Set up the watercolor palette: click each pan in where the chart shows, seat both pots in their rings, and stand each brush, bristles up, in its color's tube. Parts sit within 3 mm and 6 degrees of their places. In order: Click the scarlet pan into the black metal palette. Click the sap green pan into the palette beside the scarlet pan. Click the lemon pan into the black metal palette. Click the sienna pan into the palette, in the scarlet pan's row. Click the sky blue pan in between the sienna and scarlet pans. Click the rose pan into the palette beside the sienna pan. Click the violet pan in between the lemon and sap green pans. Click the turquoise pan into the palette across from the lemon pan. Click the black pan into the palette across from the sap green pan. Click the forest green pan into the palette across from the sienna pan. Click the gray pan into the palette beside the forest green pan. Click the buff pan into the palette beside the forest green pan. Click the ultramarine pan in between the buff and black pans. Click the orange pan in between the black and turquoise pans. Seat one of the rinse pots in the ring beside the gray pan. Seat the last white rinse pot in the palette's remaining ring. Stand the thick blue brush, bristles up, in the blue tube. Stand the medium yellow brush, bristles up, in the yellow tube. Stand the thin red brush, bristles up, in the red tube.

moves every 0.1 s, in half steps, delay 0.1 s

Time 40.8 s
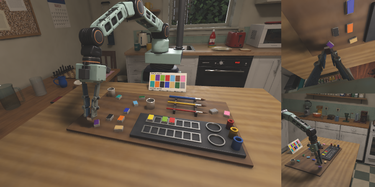C526 R452573369489594467595500470020e492484469

R611494489e548458496
R611494487
R611494487
R611492487
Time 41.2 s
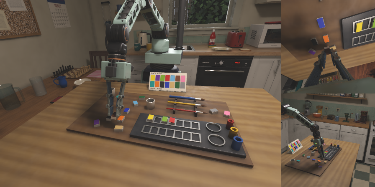C526 R477572366489594467595500470020e504474468

R611492487
R613494490
R613494488
R611494487
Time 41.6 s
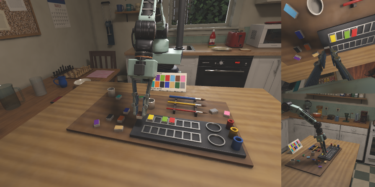C526 R501571364490594467595500470020e517469466

R611494487
R613494488
R611498487
R607506489
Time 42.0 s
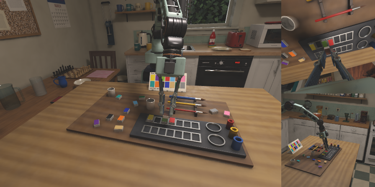C526 R526569361490594468595500470020e531468464

R582520489
R555532494
R525524497
hold
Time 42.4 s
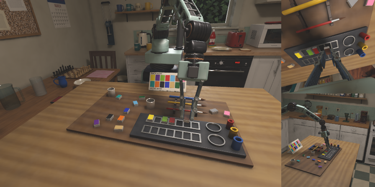C526 R542574360490594468595500470020e541472462

hold
hold
R500510498500498500500
R500520498
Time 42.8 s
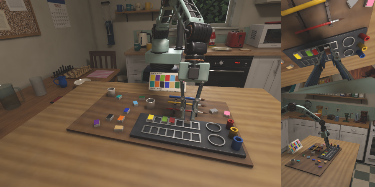C526 R542574360490594467596500470020e541472462

R500520500
R500514500
R500514500
R500518500
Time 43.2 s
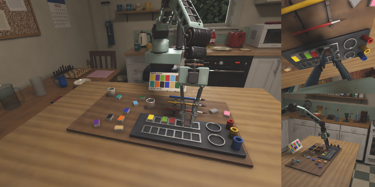C526 R542578359490594467596500471020e541474461

R500528500
R500544502
R500548500
R500542500
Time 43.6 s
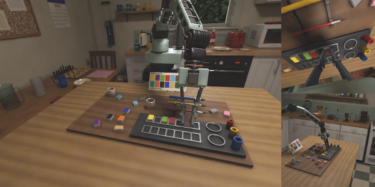C526 R542579360490593466596500471020e542475460

R500520500
R500500500
R500494500
hold
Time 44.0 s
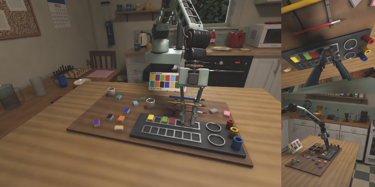C526 R542579359490594467596500471020e542474461

hold
R500494500502500500511
hold
hold
hold
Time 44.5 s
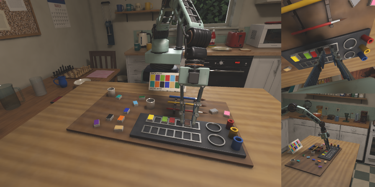C526 R542578359490594467596500471031e542474461

R495486505502502498500
R488458510504506499500
R467446528511518496500
R441458553521534490503
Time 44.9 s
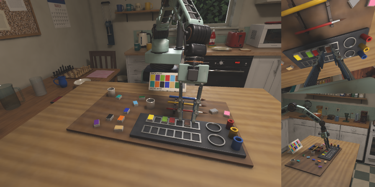C526 R541574360490594469595500469031e541472462

R421478569528546486504
R416496576529550482500
R415506578529550480500
R413508579527550477500
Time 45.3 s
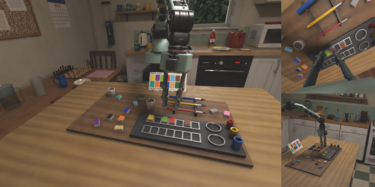C526 R526568374493599488581499442035e533469464

R413508577524550475504
R413508577522550474500
R416510576519550471500
R418514574517550471500
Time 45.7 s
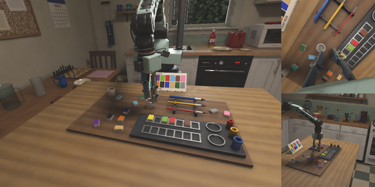C526 R507570390510599506554499416039e518469466

R429524564512542474503
R451536545506528481500
R474532525505516489500
R492516510503506497500
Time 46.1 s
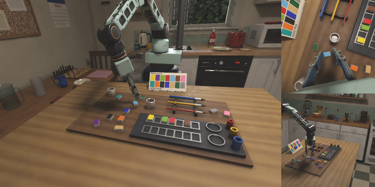C526 R492575404532595508526499403042e503471470

hold
R500500500
hold
R498506500
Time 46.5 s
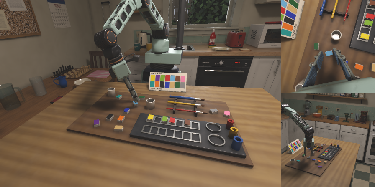C526 R491577405533594508523500403042e501473470

R500516500
R500524500
R500526500
R500520500
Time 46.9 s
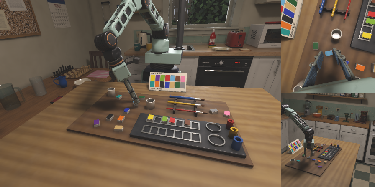C526 R491580405533594508524500403042e501474469

R500510500
hold
R500500500500500500460
R500500500500500500460
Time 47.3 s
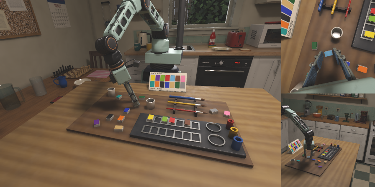C526 R491583405533594508524500403042e500476469

R500500500500500500460
hold
hold
hold
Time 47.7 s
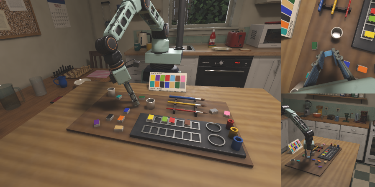C526 R491583405533594508524500403031e500476469

R500494500
R501470496
R508444492500504500500
R529434471500510500500
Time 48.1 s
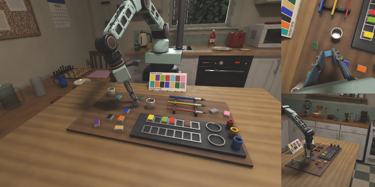C526 R491580404533594508524500403031e501474469

R550442450500518500500
R566464431500522500500
R574484424500526500500
R578498423500528500500
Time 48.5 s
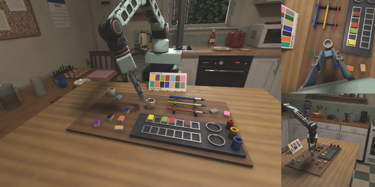C526 R500568395534594504512500401031e507472468

R578502423498528500500
R576502423498528500500
R574502422498528500500
R574508422500528500500
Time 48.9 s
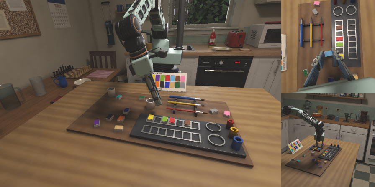C526 R517568378534594498491501400031e515478461

R574514426498526500500
R555528444498520502500
R532534464498512502500
R512524482498506500500
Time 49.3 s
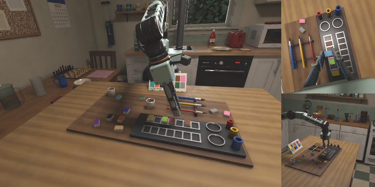C526 R533571364533594492473501404031e524491455

R503508495
hold
hold
R502512500
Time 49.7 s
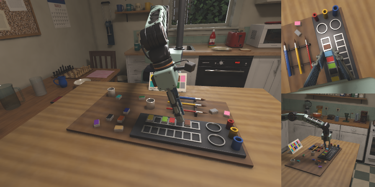C526 R534574361533594490471500404031e524494454

R502522502
R502522502
R500514500
R500512500
